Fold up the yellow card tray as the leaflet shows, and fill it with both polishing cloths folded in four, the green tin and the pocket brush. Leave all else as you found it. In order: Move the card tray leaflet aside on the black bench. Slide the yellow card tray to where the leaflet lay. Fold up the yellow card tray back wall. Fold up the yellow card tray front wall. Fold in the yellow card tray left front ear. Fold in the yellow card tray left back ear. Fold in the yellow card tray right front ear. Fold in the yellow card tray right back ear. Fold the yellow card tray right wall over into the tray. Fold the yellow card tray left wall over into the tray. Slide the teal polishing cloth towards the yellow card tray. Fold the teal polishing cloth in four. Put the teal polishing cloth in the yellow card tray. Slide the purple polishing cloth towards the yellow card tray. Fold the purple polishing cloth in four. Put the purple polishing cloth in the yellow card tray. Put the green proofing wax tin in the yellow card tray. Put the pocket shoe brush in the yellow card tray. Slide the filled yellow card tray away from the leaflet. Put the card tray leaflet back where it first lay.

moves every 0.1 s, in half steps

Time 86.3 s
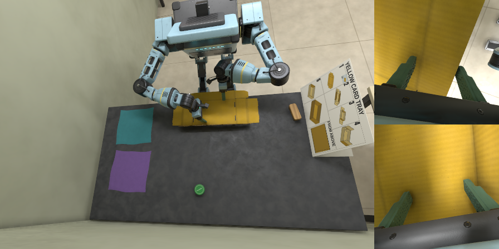C565 R465804390532595500499500400091e379756426 L498805422498595469508531595070e569743407

L499508488492500500500
L499502486
L499500488
L499496488
L499492488e500488502
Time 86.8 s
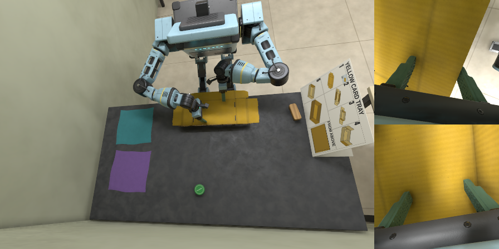C565 R465804390532595500499500400091e379756426 L498806421497594467508534594071e569744407

L499490490e502484500
R500526506 L499488490
L499484490
L499480488
L499480486
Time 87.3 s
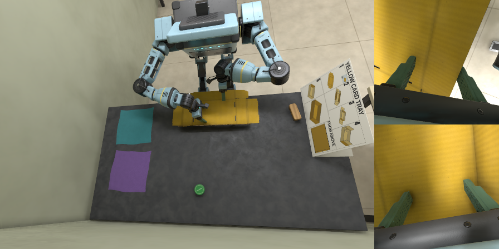C565 R465804390532595500499500400091e379756426 L498802420497594467508534594071e569740407

L497480484
L497476484
L497474480
L497474478
L497476476
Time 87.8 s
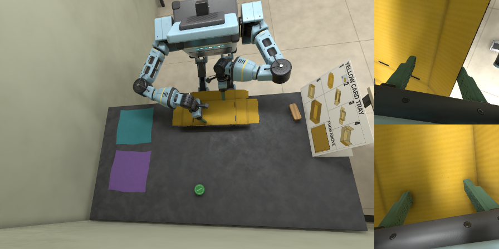C565 R465804390532595500499500400091e379756426 L498797418498594467508534594071e571737407

L497478476
L497482474
L497486476500498502500
L497490482
hold
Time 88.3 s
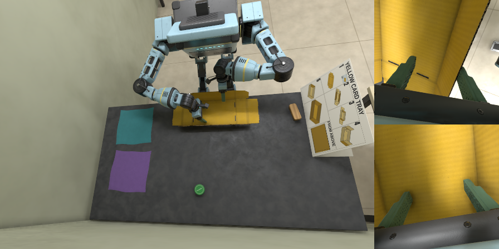C565 R465804390532595500499500400091e379756426 L498793414498594467508533594071e572734408

hold
hold
L497494484
L497488476
L496488470
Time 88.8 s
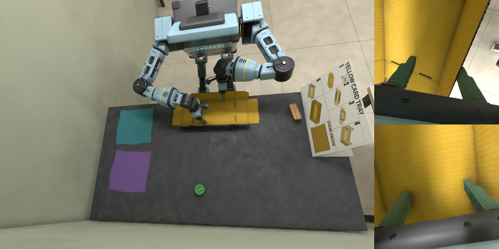C565 R465804390532595500499500400091e379756426 L498792412498594467508533594071e573734408

L496490470
L496492468
L498492466
L498496466
L498498468e504492502
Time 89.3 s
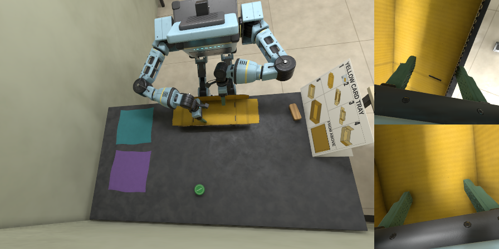C565 R465804390532595500499500400091e379756426 L497790405498594467508533594071e574733408

L498500470
L498502470
L498506472
L499508476
L499506484
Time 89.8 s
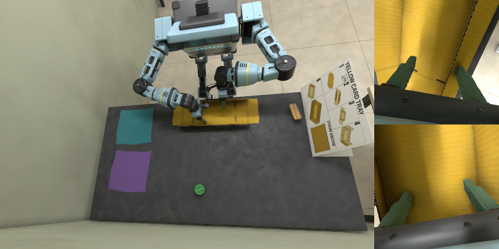C565 R465804390532595500499500400091e379756426 L497791400497594467508533594070e574733408

hold
hold
L500498500
L500494508
L501492516
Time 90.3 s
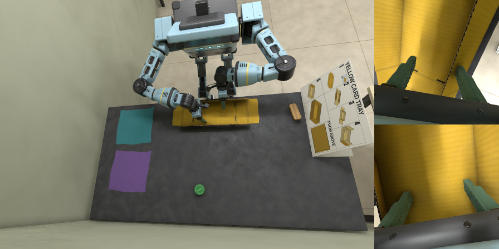C565 R465804390532595500499500400091e379756426 L497791401497594467508533594070e574733408

L501494522
L501496526
L502500528
L501506526
L501510524
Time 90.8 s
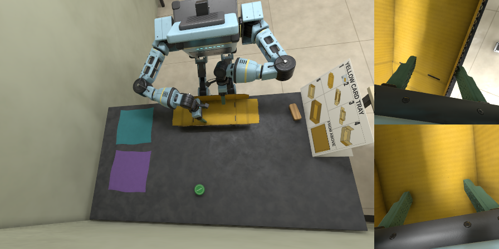C565 R465804390532595500499500400091e379756426 L497790408497594466507534594070e573733408

L501512522
L501512520
L501506512
L500502504
hold
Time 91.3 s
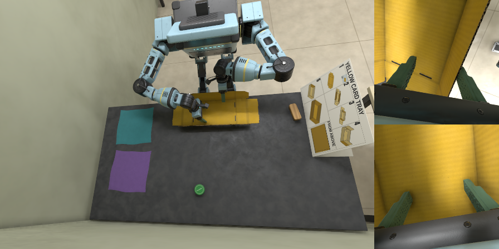C565 R465804390532595500499500400091e379756426 L498792412497594466507534594070e572734408

hold
R500518504500506502500
R500508500500514502500
R500500500500512502500
R500494500500506502460
R504490502500502500460
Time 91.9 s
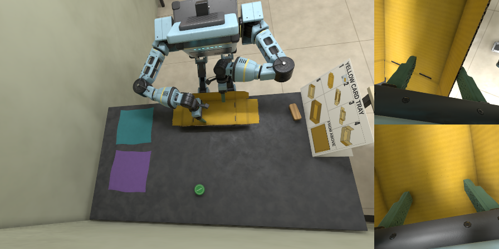C565 R465803390530595498492500400091e379756426 L498792412497594466507534594070e572734408

R508492506500502500460
R509498514500500500460
R507500518500500500460
R503500514500500500467
R500502506
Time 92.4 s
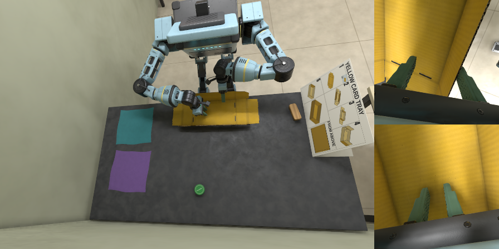C565 R467802393531595498492500400018e379755426 L498792412497594466507534594070e572734408

R500510502
R500518500
R500520500
R500522500 L500500498
R500524500 L504498492
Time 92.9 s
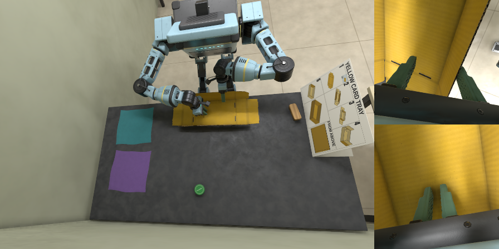C565 R467804393531595497492500400014e379756426 L498792412497594466507534594070e572734408

L505494482
L502490472
L500490464e506486504
L498494462
L498498462
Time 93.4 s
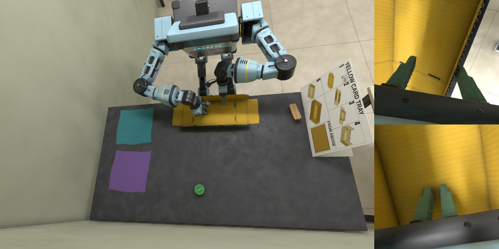C565 R467804393531595497492500400014e379756426 L498790406497594466507534594070e575732408

L498504464
L498508464
L498512466498500500500
L500516470
L500520472
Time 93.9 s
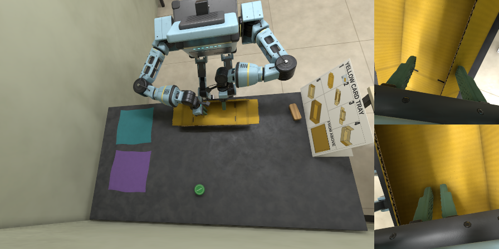C565 R467804393531595497492499400014e379756426 L497792399497594467508533594070e575734409

R500524502 L501522474
L501524478
L501528480
L501534482
L501538482
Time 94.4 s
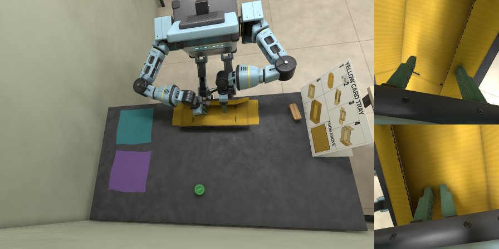C565 R467804393531595496492499400014e379756426 L497795395497595468508532594070e575736409

L501540482
L501544484
L501544484
L501544486
hold
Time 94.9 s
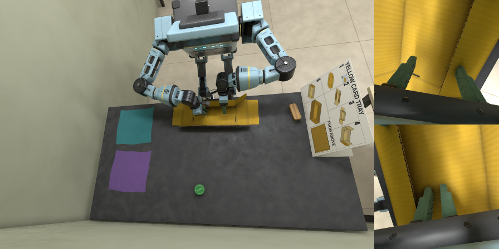C565 R467804393531595496492499400014e379756426 L497796394497595469508531595069e575737409

hold
hold
hold
hold
hold
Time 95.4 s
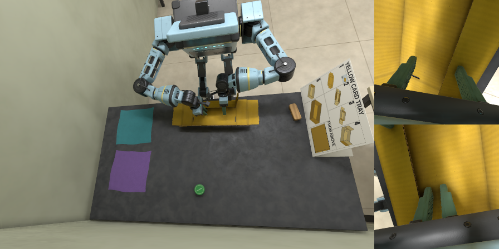C565 R467804393531595496492499400014e379756426 L497798394497595468508532594069e575737409

hold
L502518496
L502510498
L502498500
L502488506
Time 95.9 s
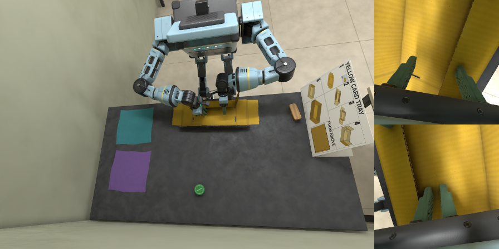C565 R467804393531595497492499400014e379756426 L497797394497594467508533594070e575737408

L503480514
L503478518e500480500
L501480522
L501484526
L502488530
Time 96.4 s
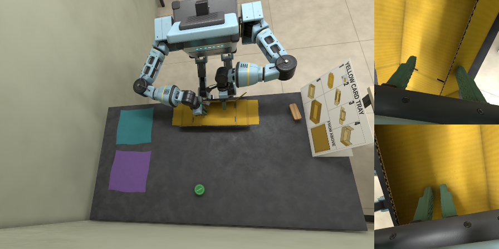C565 R467804393531595497492499400014e379756426 L497791399497594466508534594070e575733409

L502492532
L502498532
L502502528
L501504524
L501506522
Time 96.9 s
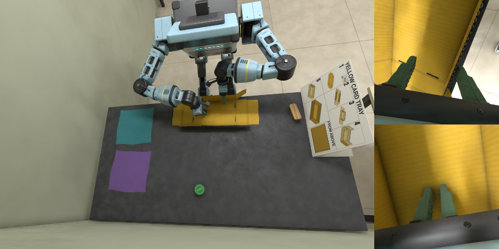C565 R467804393531595497492499400014e379756426 L498790408497594466508534594070e574733408

L501506512
hold
hold
L500492500504500500500
L500480504508500500460
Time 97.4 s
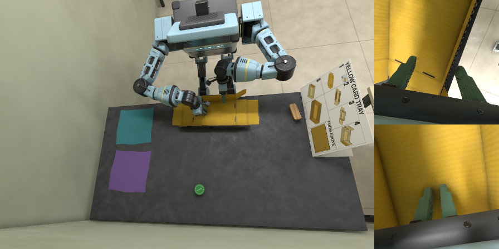C565 R467804393531595497492499400014e379756426 L498790410497594466508534594070e574733408

L504470508514500499460
L511468511518502499460
L523476515516502499460e525484511
Re500506502 L533490518514502499467e535490514
L539500522514502499500
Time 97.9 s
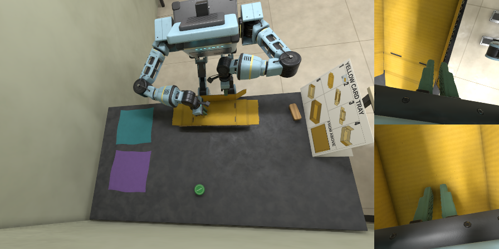C565 R467804393531595497492499400014e379757426 L502784413498598478509522597011e580729410

L541502520512500499500
L541508522512500497500
L541506520512500497500
L541506520512500499500
L541504520512500499500
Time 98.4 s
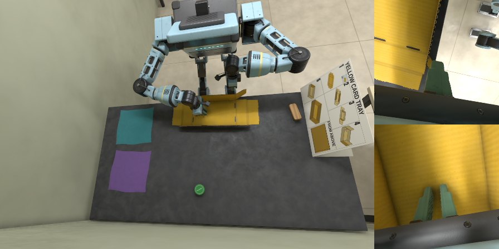C565 R467804393531595497492499400014e379756426 L514784420499600490509510599000e591731416

L541504522512502499500
L541508520512502499500
L537518516510500497500
L529528512508500498500
L516536507e513514511
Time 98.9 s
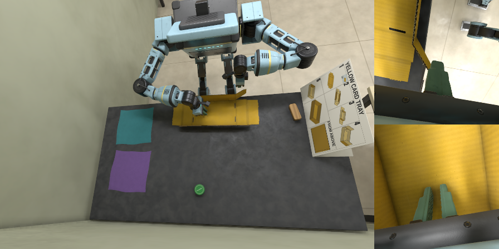C565 R467804393531595497492499400014e379756426 L524788425500600499510501599000e601734423

L506542502
L502536498
L500528498
hold
L500506498
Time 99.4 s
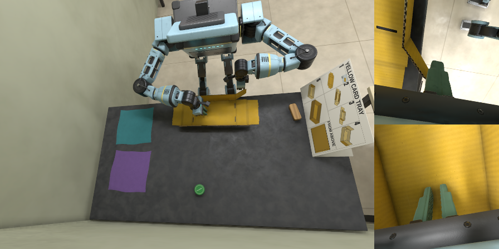C565 R467804393531595497492499400014e379756426 L525796425500600500511500599000e602738423

hold
hold
L506500492
L511500485
L519500477
L522500469
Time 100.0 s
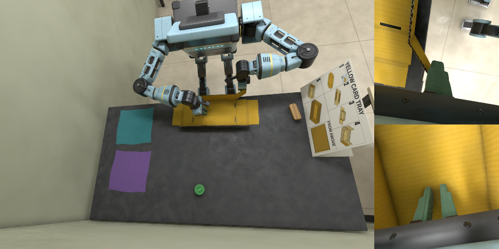C565 R467804393531595497492499400014e379756426 L527796423500600500511500599000e604738425

L524500461
L519502455
L511502451
L503500448
L491500446e483492483
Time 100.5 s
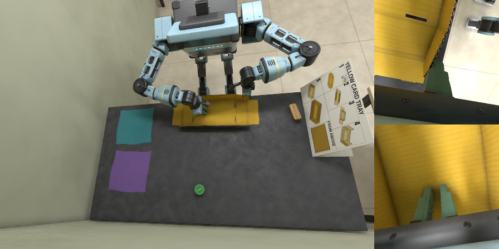C565 R467804393531595497492499400014e379756426 L531796411500600500511500599000e606738427

L481502445
L467502450
L453500457
L444500467
L443500479
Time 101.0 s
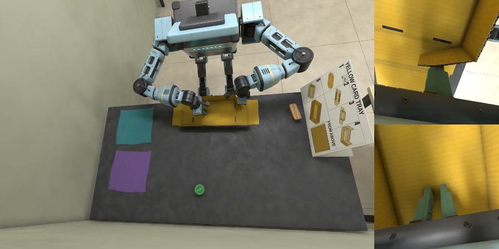C565 R467804393531595497492499400014e379756426 L521796399500600500511500599000e595738419

L449502491
L458502496
L462500504
L463500510
L463502514
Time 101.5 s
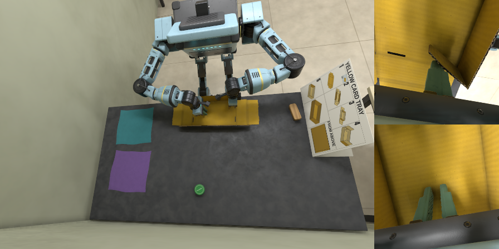C565 R467804393531595497492499400014e379756426 L509796400500600500511500599000e585738413

L467502518
L475500519
L481500519e488496495
L489502515e492494496
L493502510
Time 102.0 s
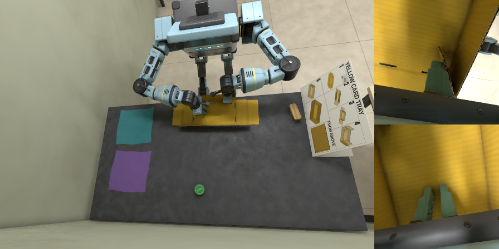C565 R467804393531595497492499400014e379756426 L503796405500600500510500599000e580738410

hold
hold
hold
L507502488
L517502475
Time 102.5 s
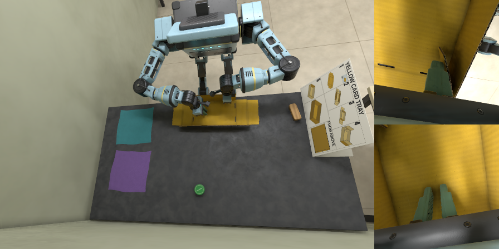C565 R467804393531595497492499400014e379756426 L503796405500600500511500599000e580738410

L528500468
L538500470
L545502477
L547502485
L548502493
